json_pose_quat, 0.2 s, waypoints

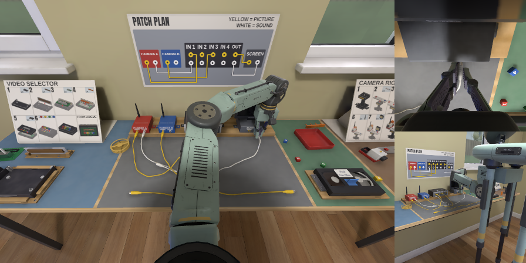R 807 -302 50, 1 -1 -100, 1 -100 1, 11. Base. Head 0 41. Camera 240 0 552, 76 0 -65, 0 -100 0
{"arm": {"position": [0.807, -0.302, 0.050], "rotation": [0.003, 1.000, 0.005, 0.005], "gripper": 0.011}, "base": [0.000, 0.000, 0.000], "head": [0.000, 0.714]}

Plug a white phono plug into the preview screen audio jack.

{"arm": {"position": [0.817, -0.302, 0.050], "rotation": [0.003, 1.000, 0.005, 0.009], "gripper": 0.000}}
